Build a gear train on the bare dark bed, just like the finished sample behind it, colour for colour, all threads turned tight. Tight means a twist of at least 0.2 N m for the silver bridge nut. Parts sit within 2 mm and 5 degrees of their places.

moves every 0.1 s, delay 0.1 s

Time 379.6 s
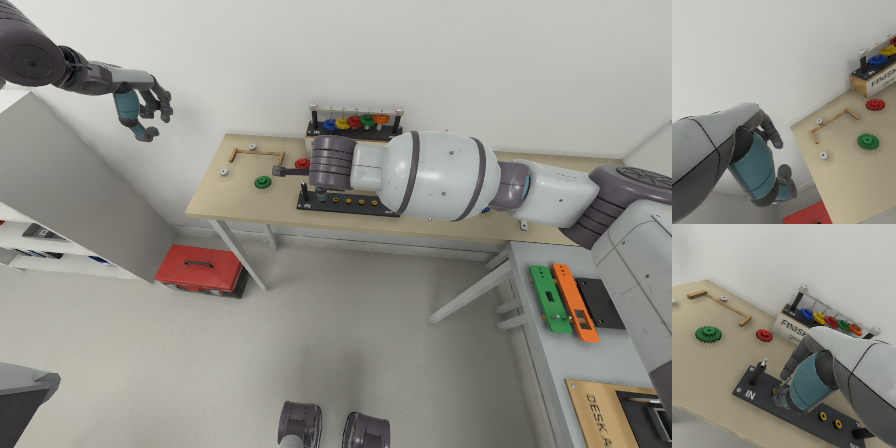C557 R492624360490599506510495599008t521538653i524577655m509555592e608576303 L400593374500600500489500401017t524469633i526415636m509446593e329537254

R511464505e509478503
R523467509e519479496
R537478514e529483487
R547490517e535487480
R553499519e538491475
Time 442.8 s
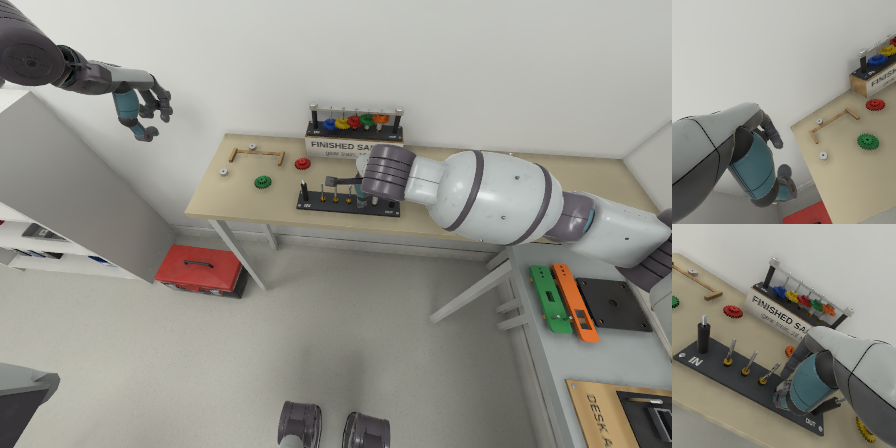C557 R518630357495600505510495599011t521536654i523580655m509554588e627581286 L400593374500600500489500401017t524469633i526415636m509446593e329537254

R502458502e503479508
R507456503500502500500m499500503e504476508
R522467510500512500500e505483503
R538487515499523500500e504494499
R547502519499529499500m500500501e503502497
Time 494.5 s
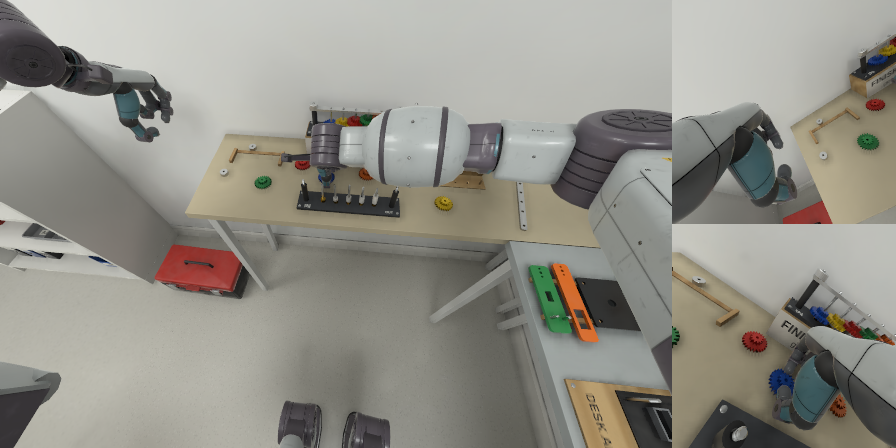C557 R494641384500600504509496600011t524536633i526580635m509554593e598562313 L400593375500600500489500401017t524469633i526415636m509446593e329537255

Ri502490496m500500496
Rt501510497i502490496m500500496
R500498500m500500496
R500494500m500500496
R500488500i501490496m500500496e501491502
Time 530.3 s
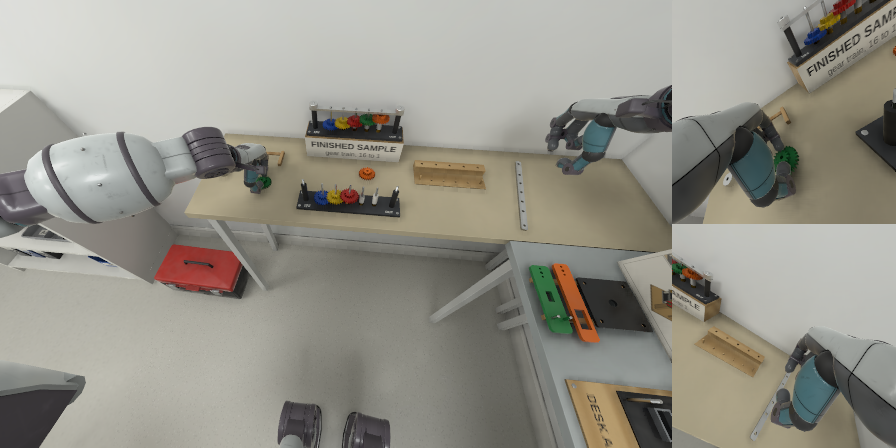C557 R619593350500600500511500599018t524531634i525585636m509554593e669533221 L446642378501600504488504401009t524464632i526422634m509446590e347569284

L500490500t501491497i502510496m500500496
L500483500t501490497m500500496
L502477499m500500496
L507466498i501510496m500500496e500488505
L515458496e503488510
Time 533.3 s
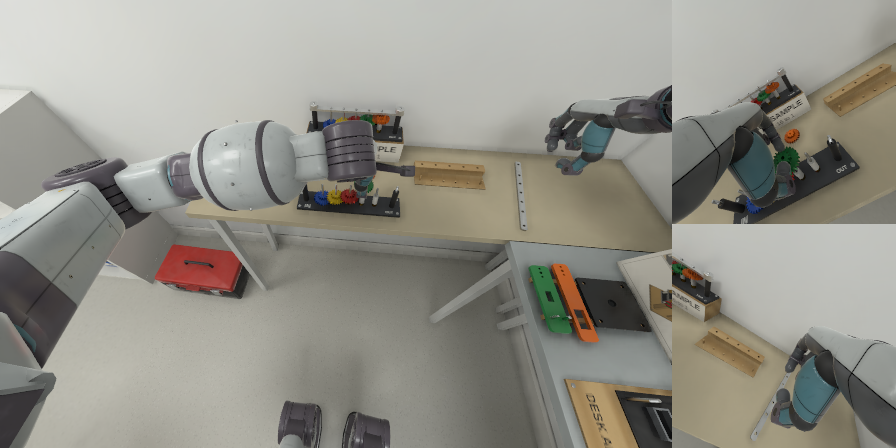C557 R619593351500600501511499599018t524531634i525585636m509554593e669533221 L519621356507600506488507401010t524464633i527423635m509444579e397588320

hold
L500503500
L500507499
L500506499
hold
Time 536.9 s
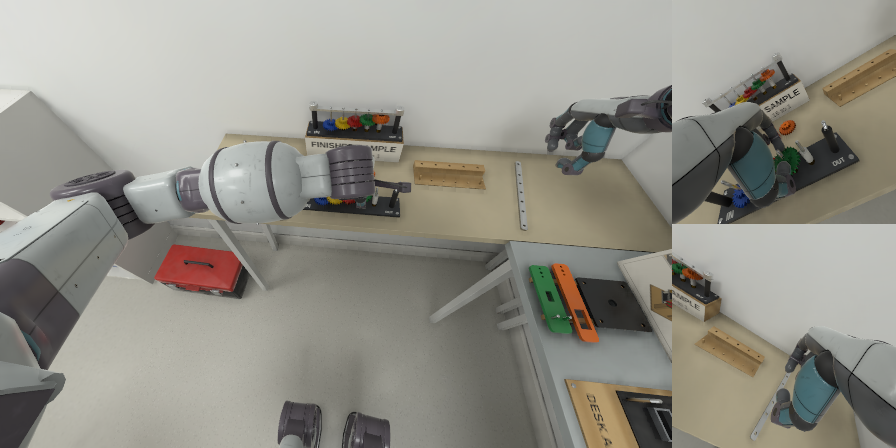C557 R619593351500600500511500599018t524531634i525585636m509554593e669533221 L519631356507600507491507401010t525464633i527423635m509444579e397592318

hold
Lt501494498i501506498
Lt500495498i500505498
hold
Lt501494498i501506498
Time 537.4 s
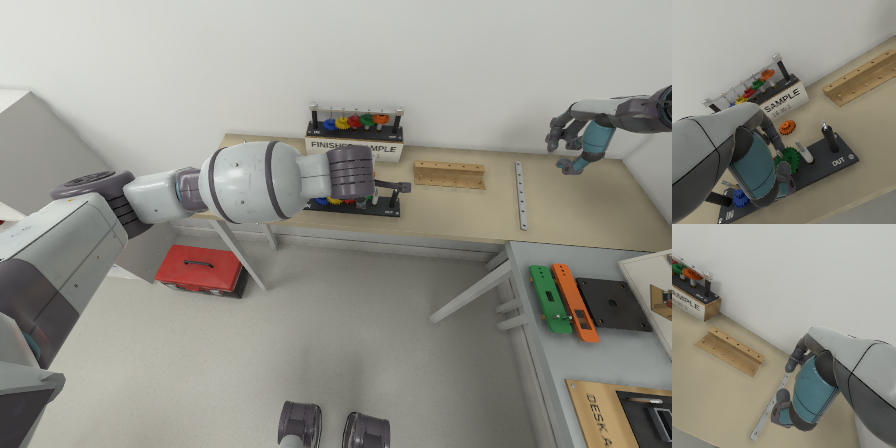C557 R619593351500600500511500599018t524531634i525585636m509554593e669533221 L519631356507600507491507401010t524464633i526423635m509444579e397592318

Lt501496498i501504498
Lt500499500i500501500
Lt500501500i500499500
hold
Lt500502500i500498500
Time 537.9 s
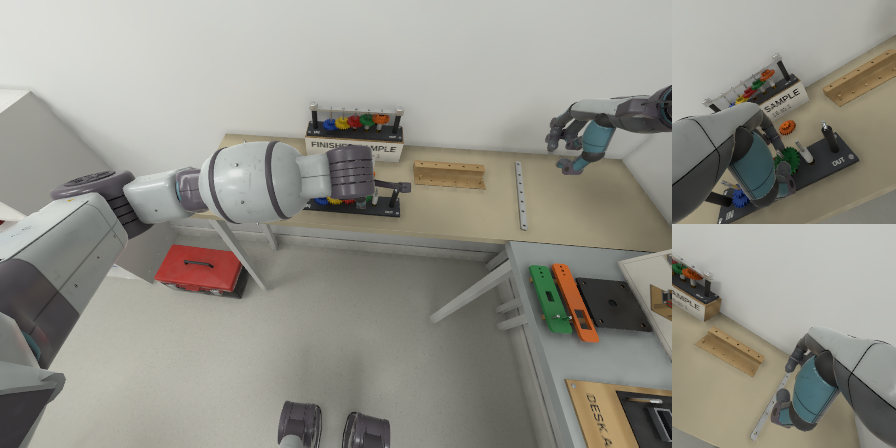C557 R619593351500600500511500599018t524531634i525585636m509554593e669533221 L519631356507600507491507401011t525465633i526422635m509444579e397592318

Lt500502500
Lt500504500i499496500
Li499494500m500501505
Lt500502500i499495500m500500507
Lm500500507
L500495500m500500507
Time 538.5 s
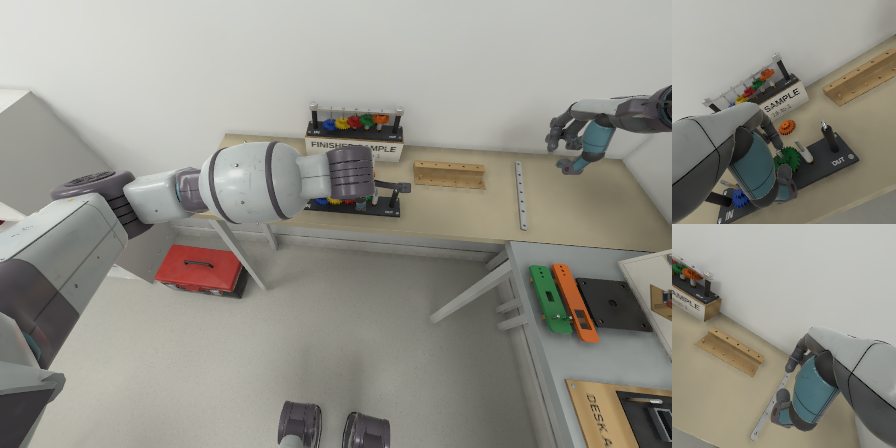C557 R619593351500600500511500599018t524531634i525585636m509554593e669533221 L519632356507600507491507401018t524469633i525415635m509444585e397592318

L500483500m500501506
L501469502m500501506
L502460507500501500500e504480513
L504465516499505501500
L506485530499517502500
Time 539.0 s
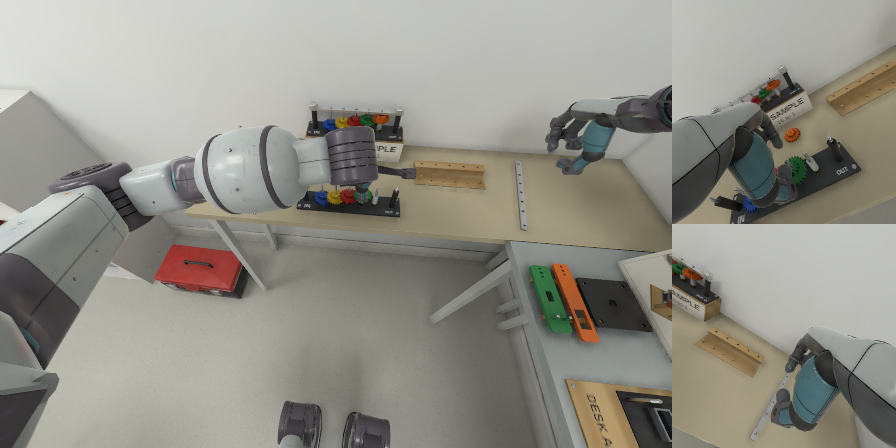C557 R619593351500600501511499599018t524531634i525585636m509554593e669533221 L520617360507600507489508401018t524469633i525415635m509446593e398585322

L508509539499527502500
L507524542500532502500e485488498
L508529539500533502500e490489500
L507532536500533501500e496491502
L507532533500530501500
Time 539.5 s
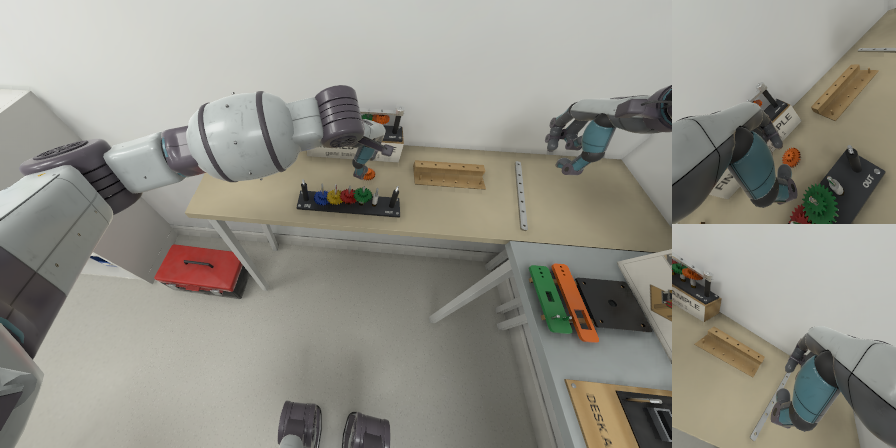C557 R619593351500600500511500599018t524531634i525585636m509554593e669533221 L524627378503600502439504421018t524469633i525415635m509446593e395579324

L505529526501523500500
L503524517501515499500
L501514508
hold
hold
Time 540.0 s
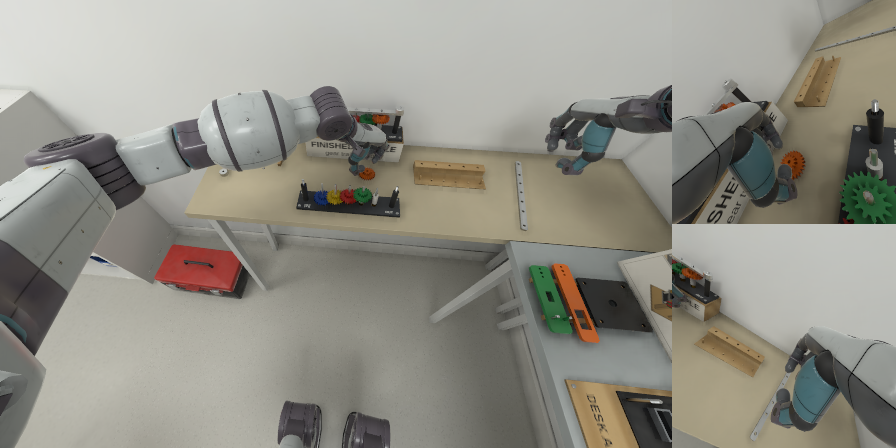C557 R619593351500600500511500599018t524531634i525585636m509554593e669533221 L526637386504600502422504437018t524469633i525415635m509446593e397578325

L500501499500500500500
L500503500500502500500
L500508499500506500500
L499513499500509500500
L499515499
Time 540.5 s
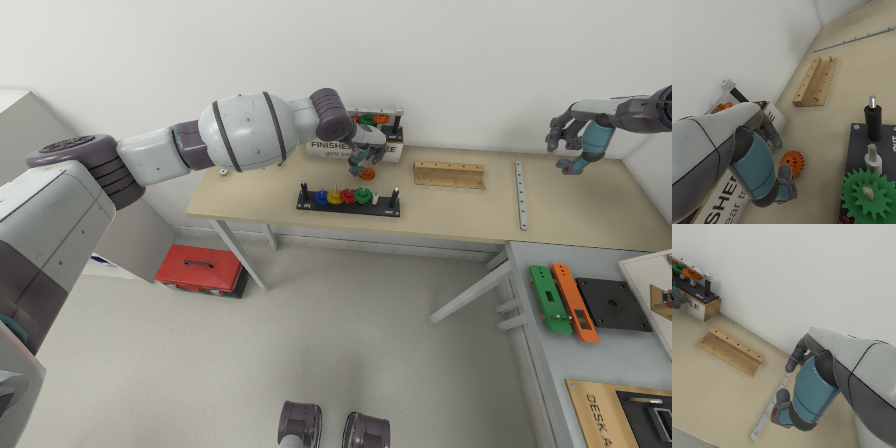C557 R619593351500600500511500599018t524531634i525585636m509554593e669533221 L526639386504600502419504442018t524469633i525415635m509446593e397579324

L500512499
hold
L500501500
hold
hold
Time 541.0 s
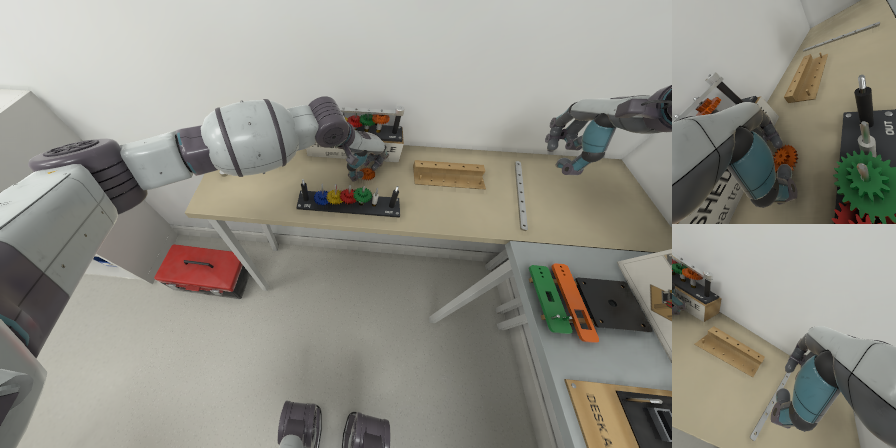C557 R619593351500600500511500599018t524531634i525585636m509554593e669533221 L526642386504600502417504444018t524469633i525415635m509446593e397580324

L500500501t499498500i500503500
L501500502t500495500i501505500
hold
Li501505500
Lt500498500i501505500
Lt500503500i500501500
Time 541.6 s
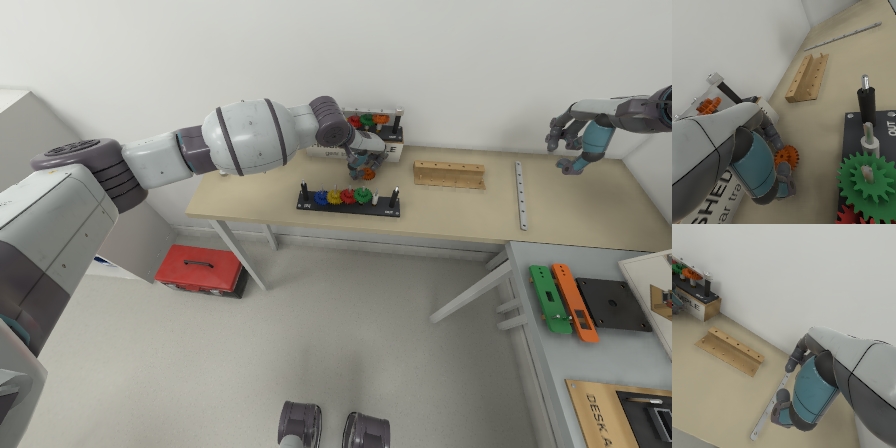C557 R619593351500600500511500599018t524531634i525585636m509554593e669533221 L526642386504600502417504444010t524464633i526421636m509446593e397580324

Lt500499499i500503498m500500498
Lt501494497i501506496m500501496
Lt501490496i501509495
Li501508497m500500496
L500496500t501490497i502510497m500500496
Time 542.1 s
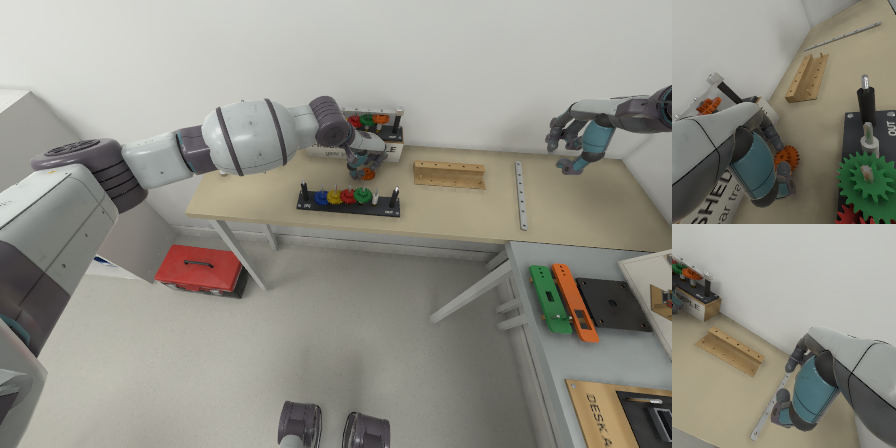C557 R619593351500600500511500599018t524531634i525585636m509554593e669533221 L526642386504600502417504444009t525464632i526423634m509446589e397580324

L500492500m500500496
L500486498t501489496i502511496m500500496e498491503
L500483495500497500500m500500496
L501476487499489500500
L502471478499480500500m500500496
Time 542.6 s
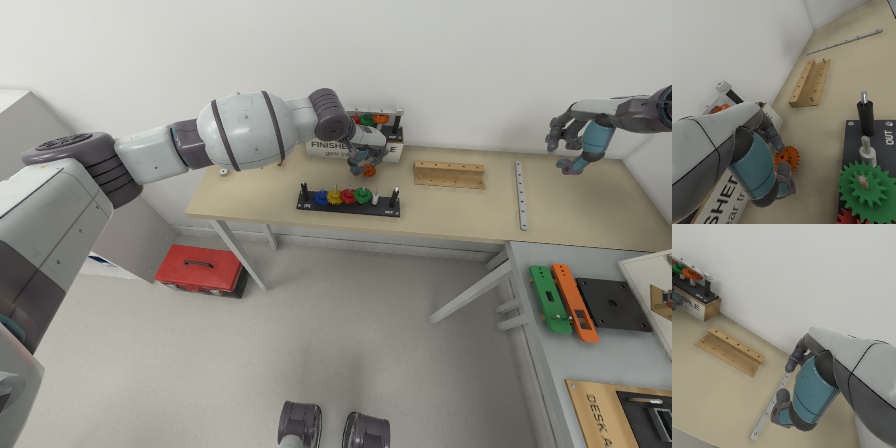C557 R619593350500600500511500599018t524531634i525585636m509554593e669533221 L526633382504600502423504436009t524464633i527423636m509446582e396578324

L502467470500473500500
L503465466500469500500e507502502
L503465463500467501500m500498499e516502507
L504466463500467501500e525503510
L504476460500469501500e531507511
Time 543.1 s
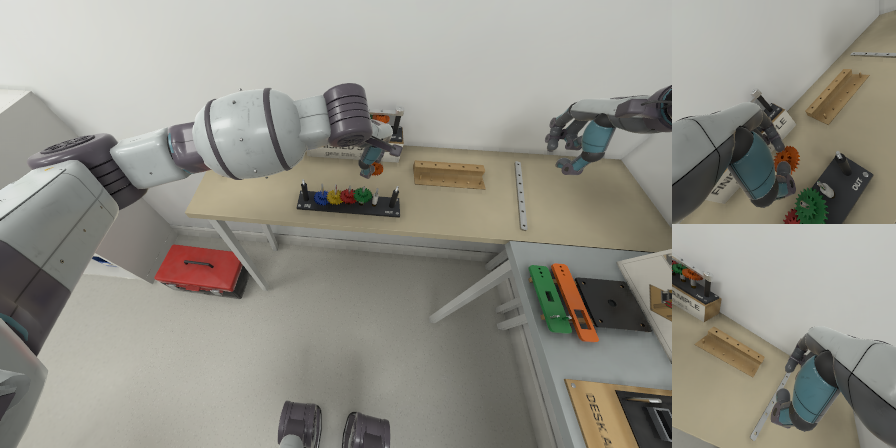C557 R619593351500600500511500599018t524531634i525585636m509554593e669533221 L527618367503600503463504407010t524464633i527423636m509445579e400580326

L504486461500472501500e533509509
L502504471500482502500
L501516485
L500516494499498502500
L500507499
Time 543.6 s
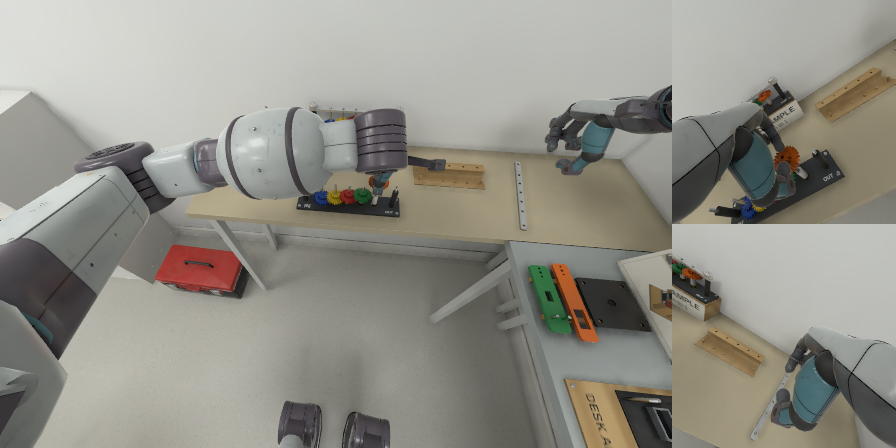C557 R619593351500600500511500599018t524531634i525585636m509554593e669533221 L527619355501600504489504401010t524464633i527423636m509444579e409585327

hold
hold
L500502500503503502500
L500504501505506503500
L500506500505505503500
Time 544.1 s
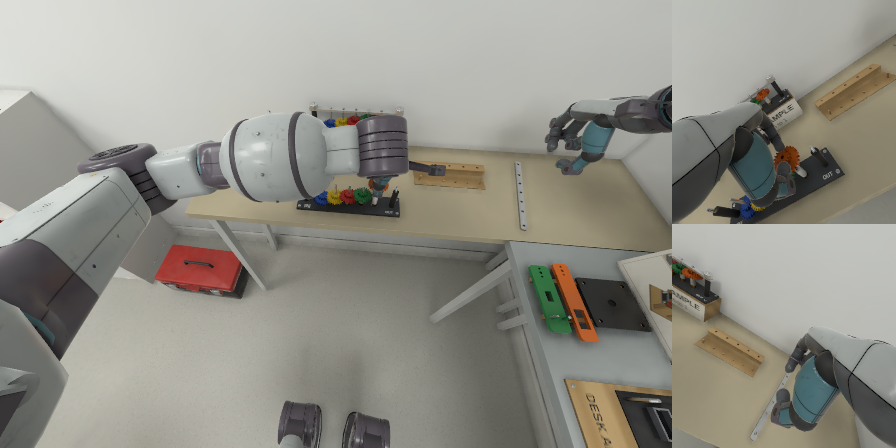C557 R619593351500600500511500599018t524531634i525585636m509554593e669533221 L527620355499600507485507401010t524464633i527423636m509444579e409585327

L500506500503503501500
L501505500
hold
hold
hold
L500503500
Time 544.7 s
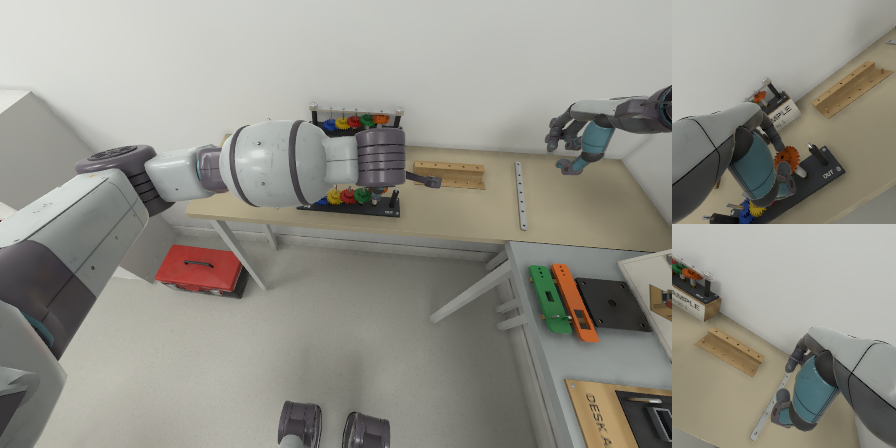C557 R619593351500600500511500599018t524531634i525585636m509554593e669533221 L528622355498599510482510402010t524464633i527423636m509444579e408585326

L500507500501500500500
hold
L500502500
hold
hold
L500507500e500500500
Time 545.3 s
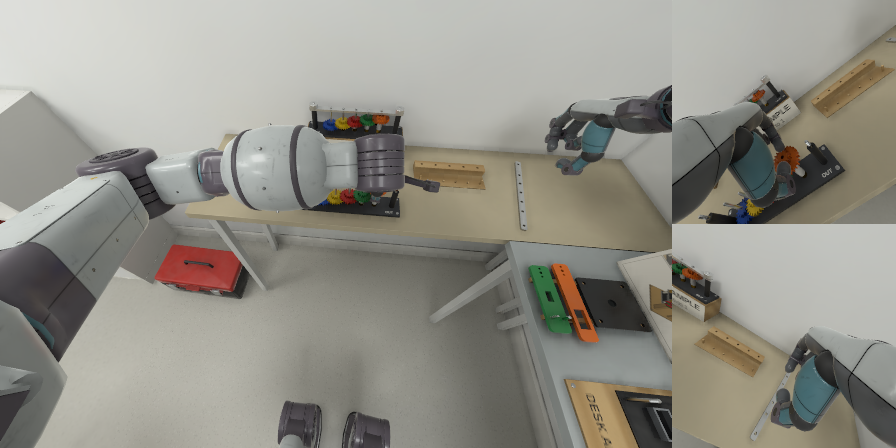C557 R619593351500600500511500599018t524531634i525585636m509554593e669533221 L528624355498599511482510402010t524464633i527423636m509444579e408586326

L500513499500499500500e501503499
L500515499
L501512499
L500508500
L499505500
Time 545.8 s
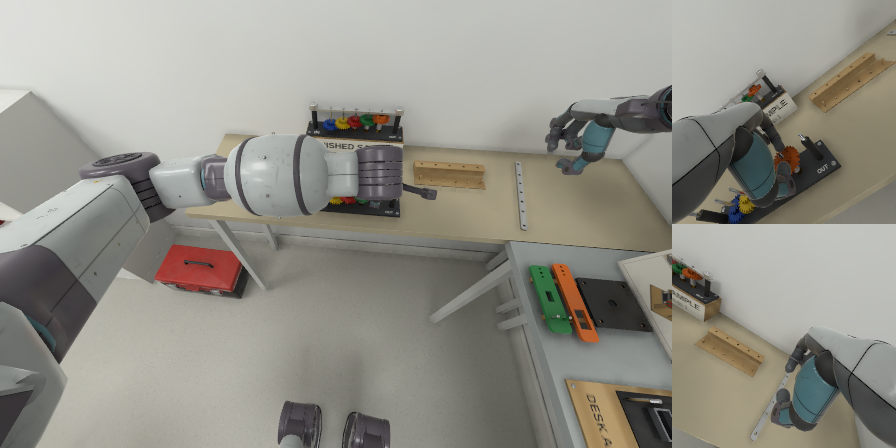C557 R619593351500600500511500599018t524531634i525585636m509554593e669533221 L528629355498599511483510402010t524464633i527423636m509444579e408588325

hold
hold
L500501500
hold
R501502501500499500500t500502500i501498500 Lt501491497i501508496
R506512505500490501500t500505500i501495500 Lt500497499i500503499
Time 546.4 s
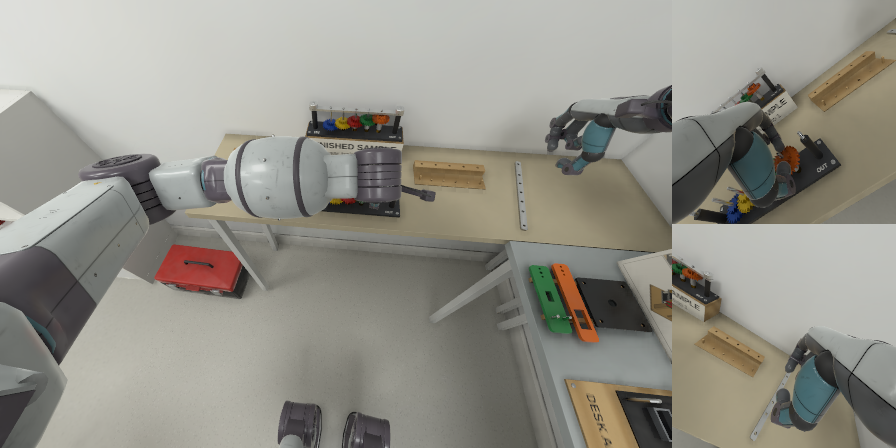C557 R619593351500600501510499599018t524532634i525585636m509554593e669533221 L528630355498599511483510402010t524464633i526423636m509444579e408588324

R511523509500480501500t500502499i500497499m500500499 Lt500501500i500499500
R516531512500475501500i500499500m499500500
R517532514501473502500t500502500i500499500 Lt500502500i500499500
R517532514501473502500t500499500i500498500 Li500499500
R516531514501474502500t500502499i500495498m500500497 L500499500t500504500i500497500
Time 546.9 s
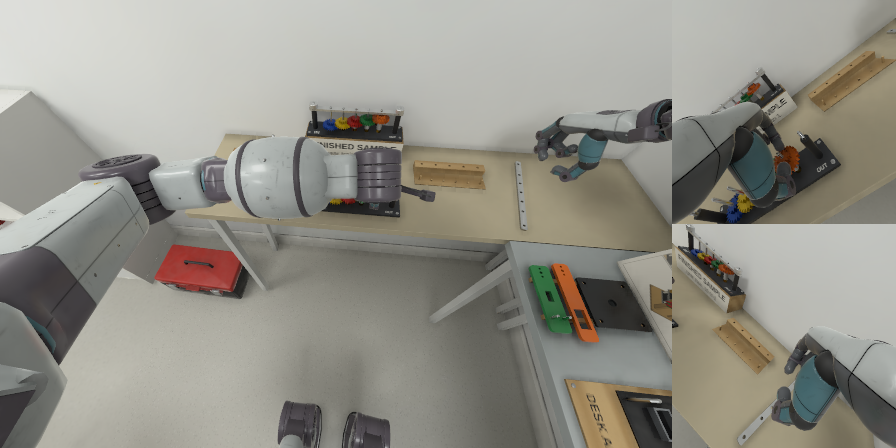C557 R625607356498600500468499595012t524535633i526581635m508554593e668536224 L527630355498599511483510402012t524466633i526421636m509444579e408588324

R516531513501474502500t500501500i500499500m501500500 L500496500t500506500i499493499m500501504
R517532514501473502500t500501500i500499500e494511528 L500485501t500504500m500500507
R517533514500472502500i500502501m500500502e491514536 L499475501t500500501i499497499m500500507e501488506
R517534515500470502500t500501500e487519543 L487470502t500498500m500500507e489483504
R517536516500469502500e482524549 L470470505t500498500m500501506e472480497
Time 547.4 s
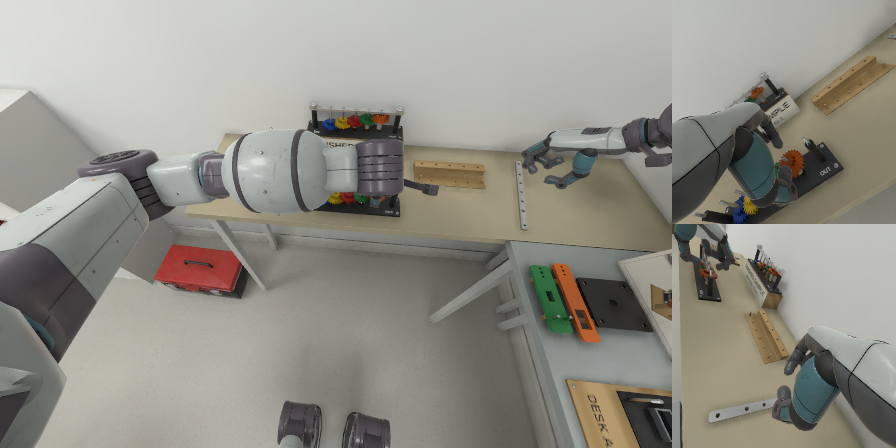C557 R633622363495600499431497572011t524536633i526580635m509554592e664543241 L527623355498599511483511402020t524470633i525415635m509444586e406584326

R514534514499471501500e480524549 L455478506498499500500m500501506e457482489
R511526512499476501500e479520545 L447482508e450482483
R507516507499485500500 L444487508498499500500e448482479
L445489507e447482475
L446489507498499500500e447481472
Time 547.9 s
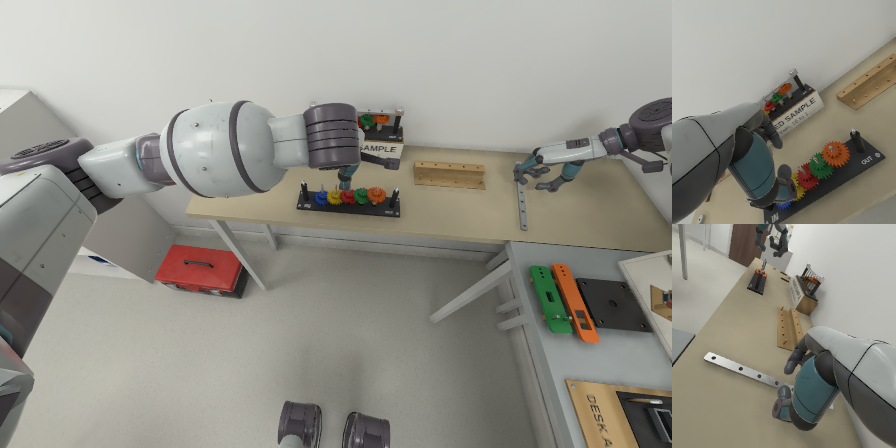C557 R639635368492600496408494539011t525536633i526580635m508554593e657552258 L503613359498600509484509402017t524469633i525415635m509446593e382575317

R501499499500500499500 L445489507e449480469
R500500500 L444489508498499500500e452478467
L445490509e454477465
L445490509e457476463
L445489508498499500500e460477462
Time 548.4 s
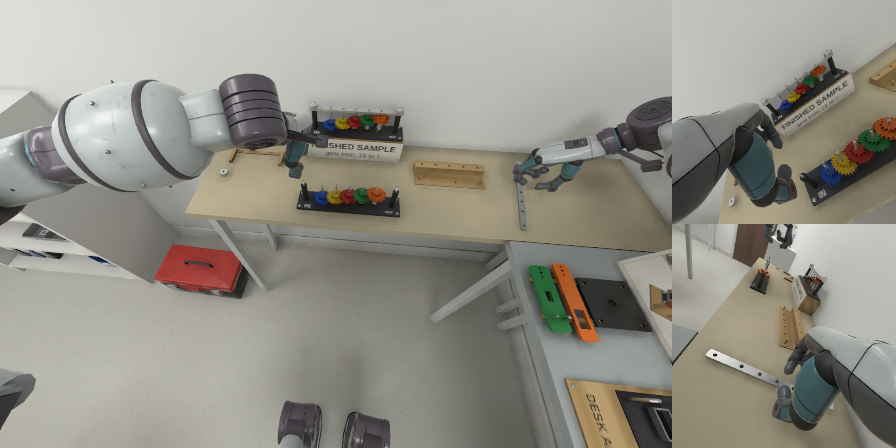C557 R639635369493600496408495539011t525536633i526580635m508554593e657552258 L475608363498600507485506401017t524469633i525415635m509446593e357564300

L445489507e463475461
L445490508498499499500
L445489508
L445489508
L445489508499499500500
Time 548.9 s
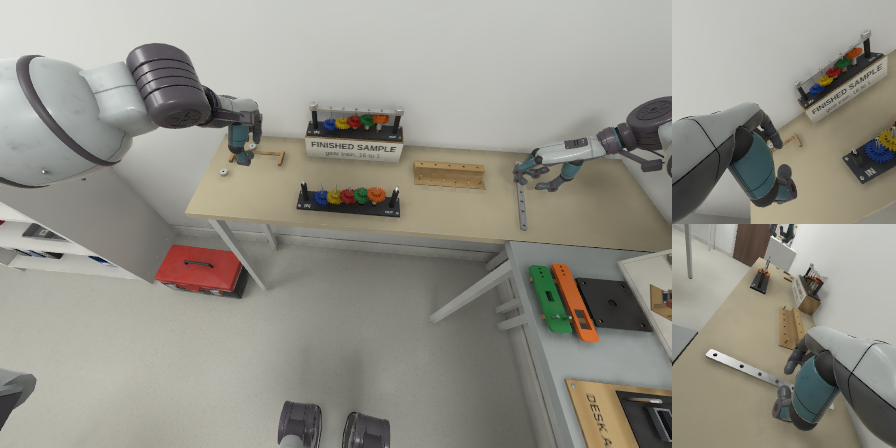C557 R639635369493600496408495539011t525536633i526580635m508554593e657552258 L446602368499600504487504401017t524469633i525415635m509446593e340551280

L445490508498499500500
L445490508
L445490508499499500500
L446489507499499499500
L448489507498499499500
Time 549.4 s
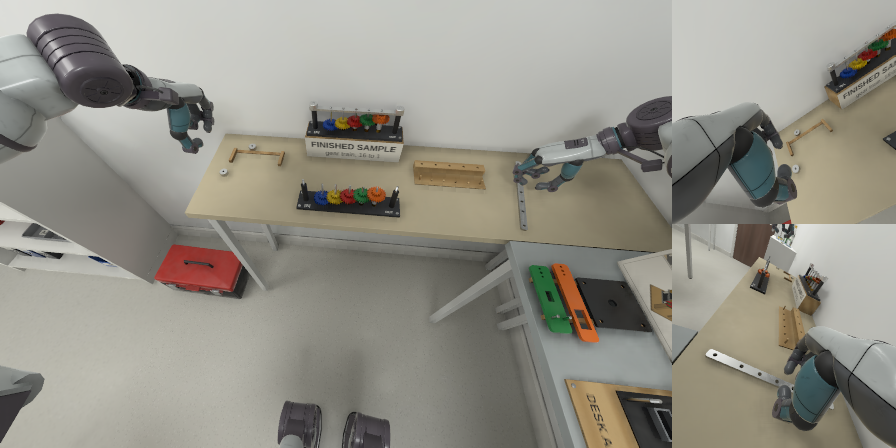C557 R639635369493600496408495539011t525536633i526580635m508554593e657552258 L418597372499600502488502401017t524468633i525415635m509446593e331541262

L455492506
L465494506
L479496504
hold
L499500500
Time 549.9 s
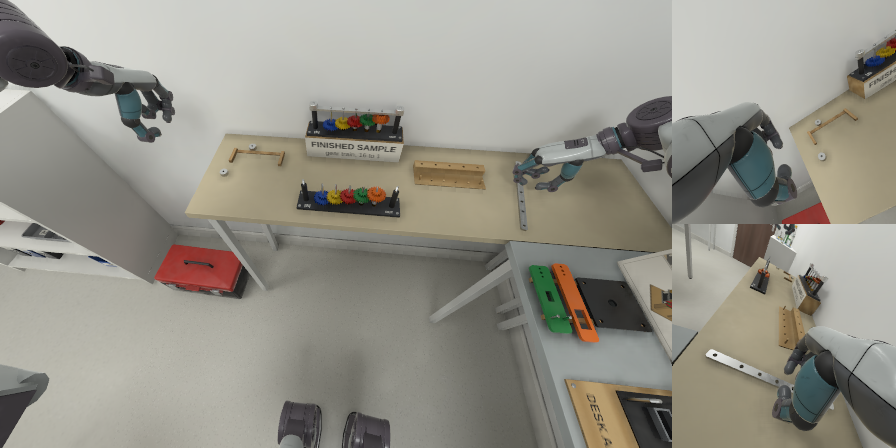C557 R639635369493600496408495539011t525536633i526580635m508554593e657552258 L400593375500600500488500401017t524468633i525415635m509446593e329536254

hold
hold
R495506496500499500500
R490513492
R491517493
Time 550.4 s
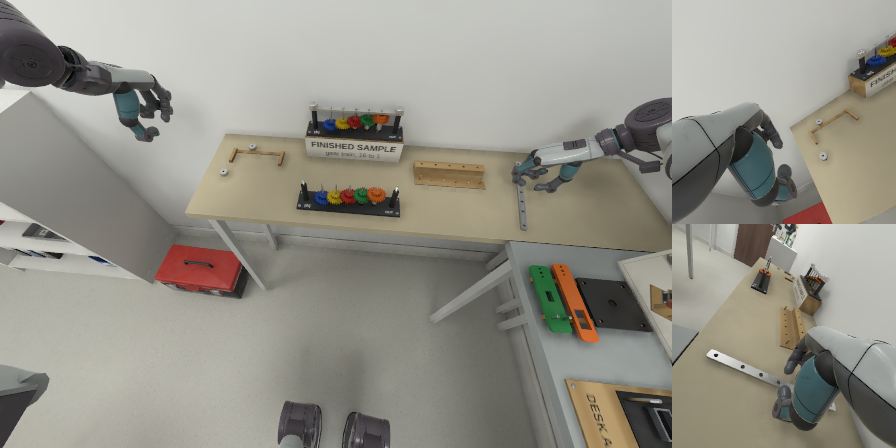C557 R636638367493600496408495538011t525536633i526580635m508554593e657553257 L400593375500600500489500401017t524468633i525415635m509446593e329536254

R496516497
R499511499
hold
R500500500
hold
Ri500499500
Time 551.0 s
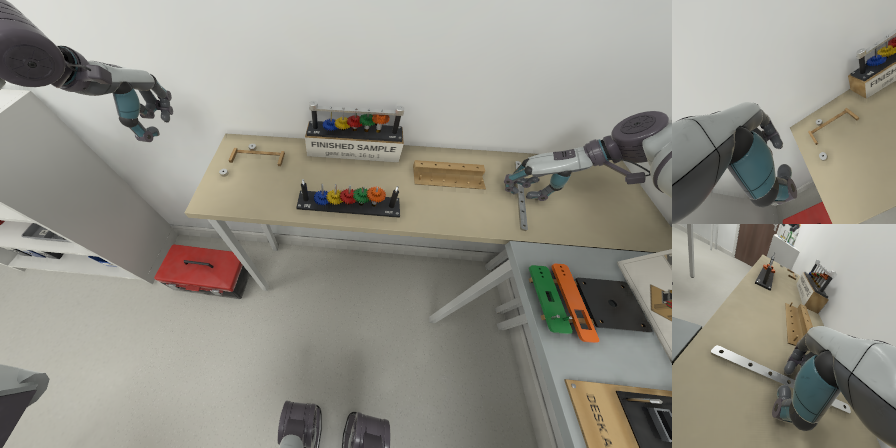C557 R636642366493600496408495538011t525536633i526580635m508554593e657555257 L400593375500600500489500401017t524468633i525415635m509446593e329536254

Rt499504500i500495500
hold
Rt500504500i501495500
Ri500495500
Rt500502500i500495500
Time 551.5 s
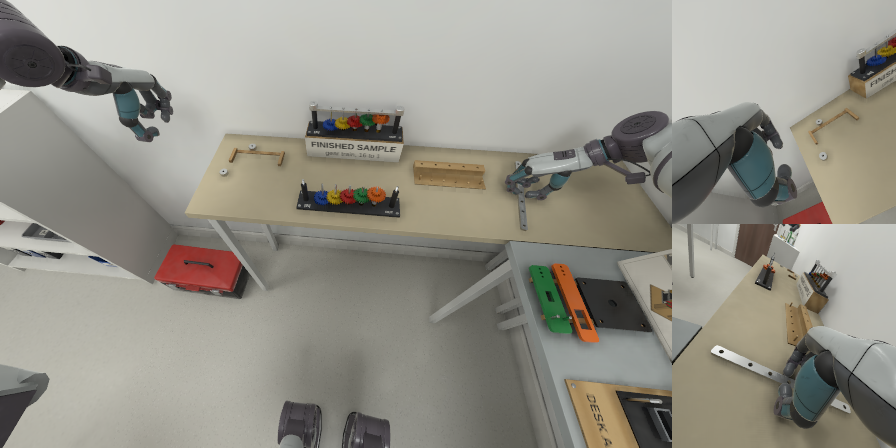C557 R636642366493600496408495538003t524541633i527574636m508554593e657555257 L400593375500600500489500401017t524468633i525415635m509446593e329536254

Rt500502500i500495500
Rt500499500i500499500
Rt501502499i501497498m500500499
Rm500500497
Rt501504499i501496498m500500496
R500497500t500504499
R500492500i500495498m500500497
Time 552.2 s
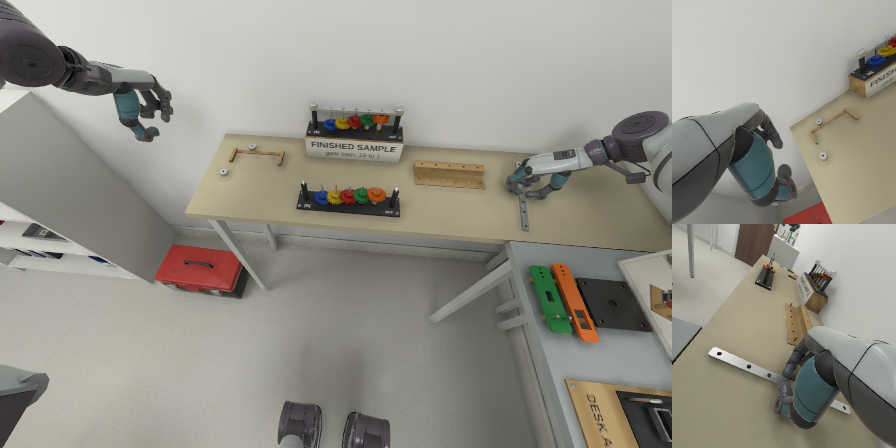C557 R636642366493600496408495538002t525541633i527572636m508554589e657554257 L400593375500600500489500401017t524468633i525415635m509446593e329536254

R496486500t500505498m500500497
R491482500500502500500i501494498m500500497
R478480499500506500500t500507497i501494497m500500497e507486489
R464481498500511500500e509484483
R452482497500515500500t501508497i501492496m500501498e510485481
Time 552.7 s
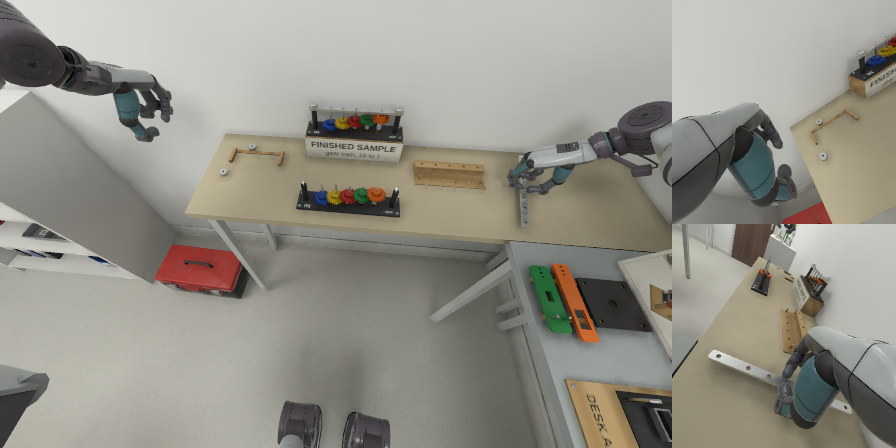C557 R630634366493600496410496544002t524541634i527572636m508554585e659549252 L400593375500600500489500401017t524468633i525415635m509446593e329536254

R446484496501516501500e509487482
R444485496501517501500t502509496i502491496m500501497e507487486
R444484496501517501500e505485490
R444485495500517501500t501510495i502490495m500500497
R443485496501517501500
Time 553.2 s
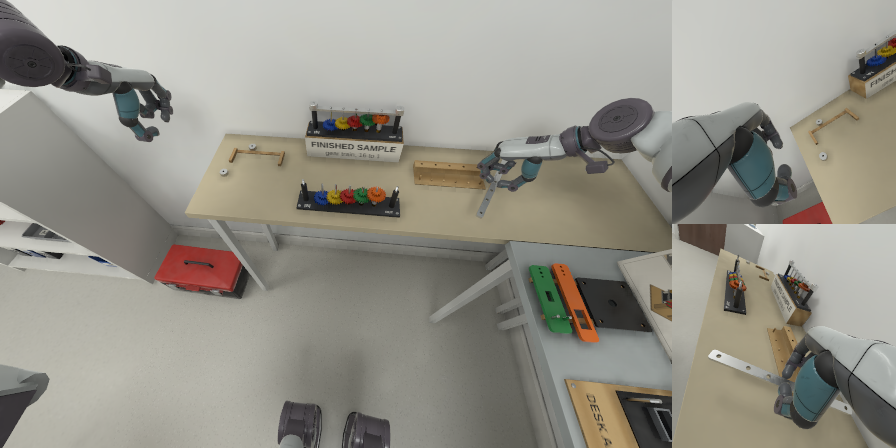C557 R602626364493600498427496568002t525541634i527571636m509556582e662542247 L400593375500600500489500401017t524468633i525415635m509446593e329536254

R444485496501516501500t501511495m500500498
R446486496501515501500e496487511
R448486496500515501500e495495513
R447486496500516500500e493503517
R446488495500517500500
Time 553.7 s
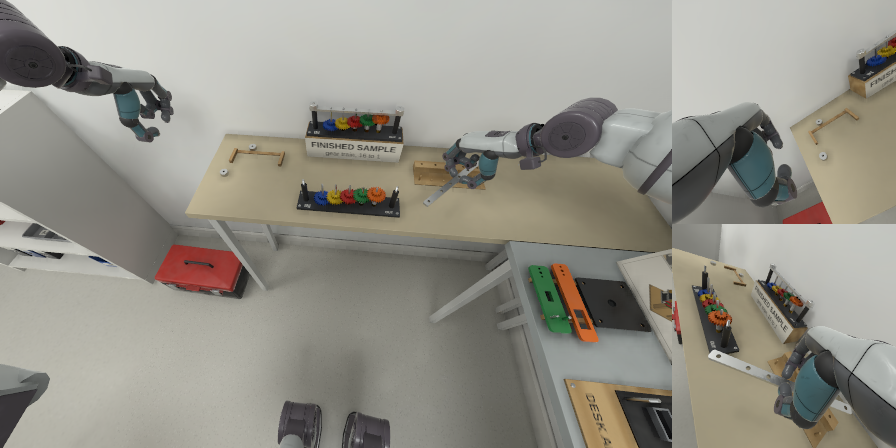C557 R575619362492600501449496586002t524541634i527571636m509555579e660539253 L400593375500600500489500401017t524468633i525415635m509446593e329537255

R445485497501517500500
R444486496500517500500
R443486496500517500500e478505540
R443486496500517500500e474503544
R444486497500517500500e466503549
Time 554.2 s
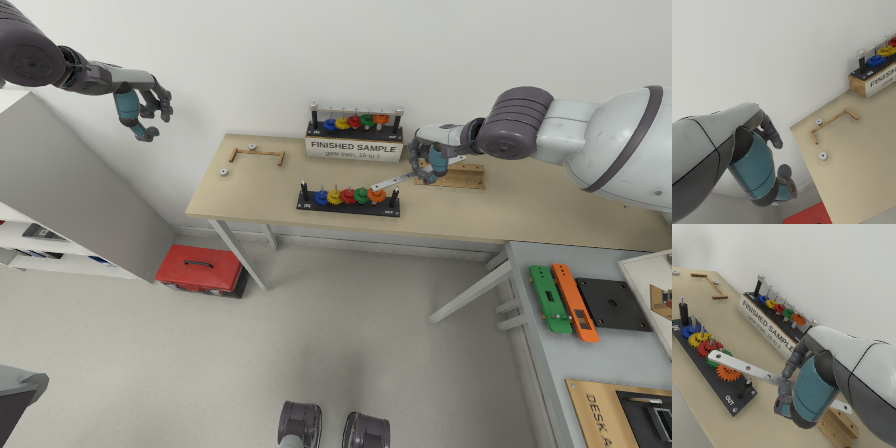C557 R546612360492600503478495597002t524541634i527571636m509555579e651541271 L400593375500600500489500401017t524468633i525415635m509446593e329536254

R444487496500517499500e462503551
R443487496500517499500e454503554
R444494496500517499500e450505553
R447504496500516499500e445509550
R458516496499513499500e454514538
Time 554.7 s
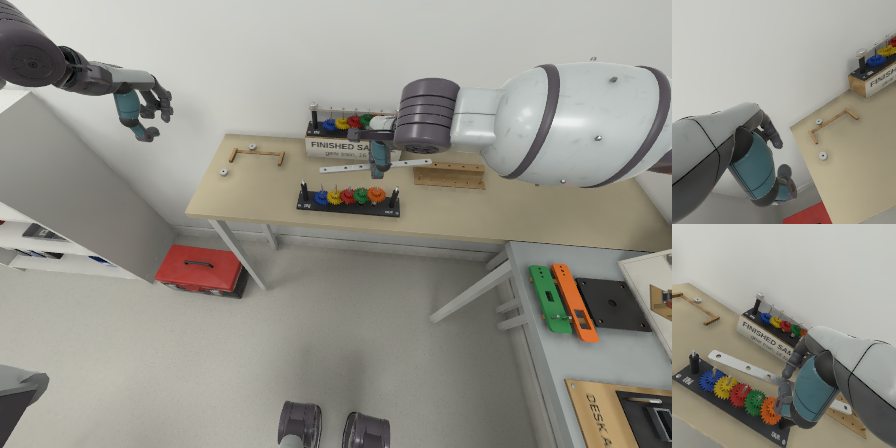C557 R518607359493600506508495600002t524541634i527571636m509555579e628544297 L400593375500600500489500401017t524468633i525415635m509446593e329536254

R474524497e469516522
R490523499500502499500
R498512499
hold
hold
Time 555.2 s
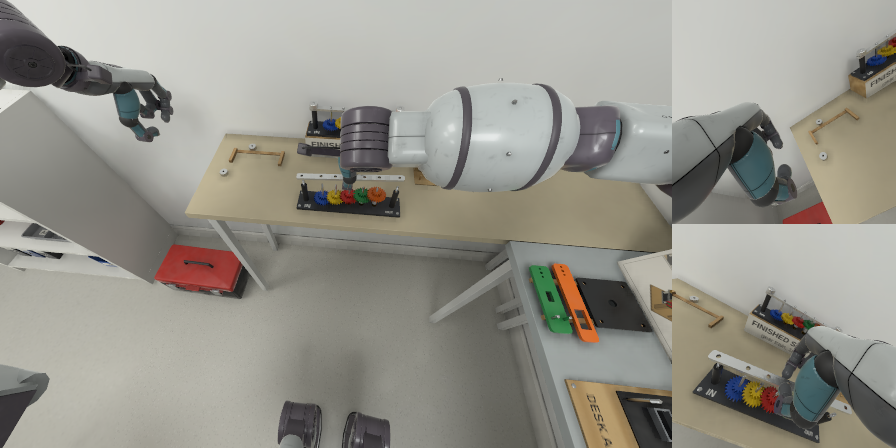C557 R508615358495600506517495598002t524541634i527571636m509555579e620550303 L400593375500600500489500401017t524468633i525415635m509446593e329536254

hold
R500503502496502501500
R501505503493504502500
R501507502494504502500
R500507501
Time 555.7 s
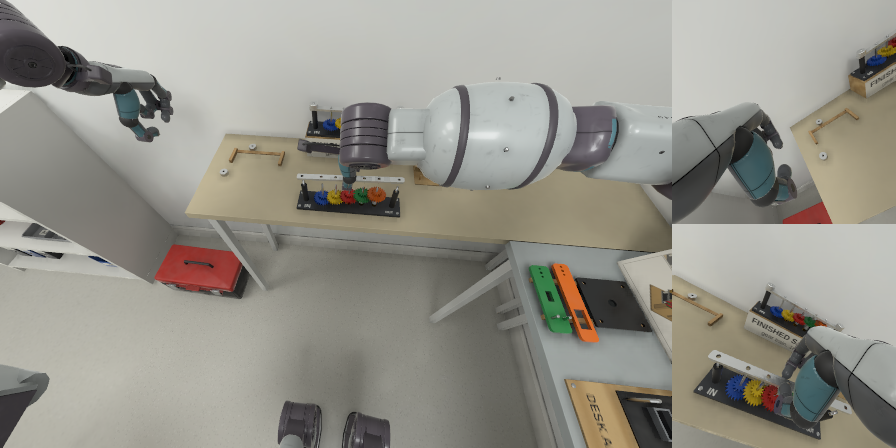C557 R509616358493600500520501598002t524541634i527571636m509555579e619551303 L400593375500600500489500401017t524468633i525415635m509446593e329536254

hold
R500501500
hold
hold
R500500500500500501500
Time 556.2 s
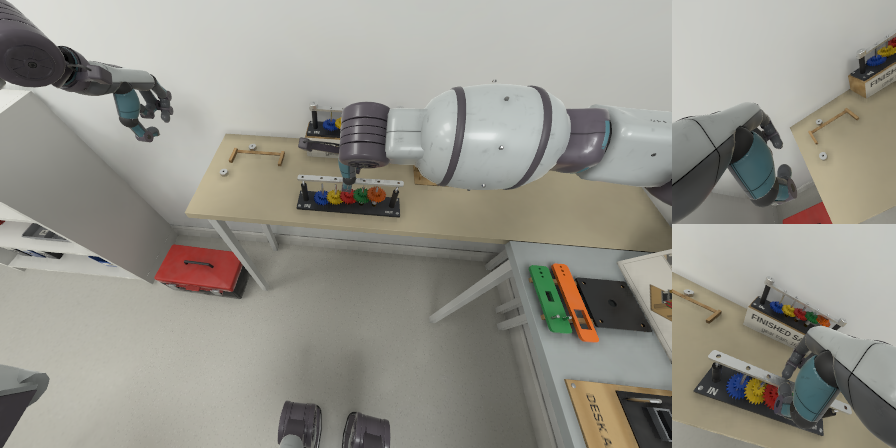C557 R509618358493600500521502598002t524541634i527571636m509555579e619552303 L400593375500600500489500401017t524468633i525415635m509446593e329536254

R500501500
R500503500500500501500
R500505500
R500506499
R500505499500500501500
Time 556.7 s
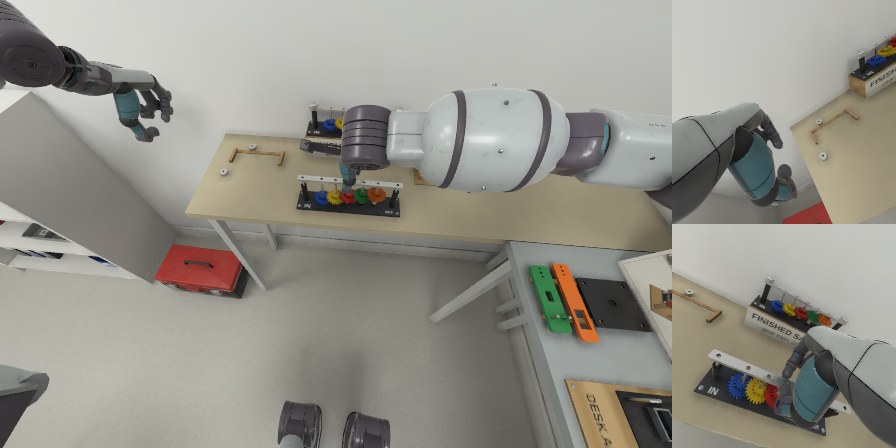C557 R508620358491600500521502598002t524541634i527571636m509555579e620553302 L400593375500600500489500401017t524468633i525415635m509446593e329536254

R500503500
hold
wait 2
R500502500
R501504500e500499500
R501505500e500499500
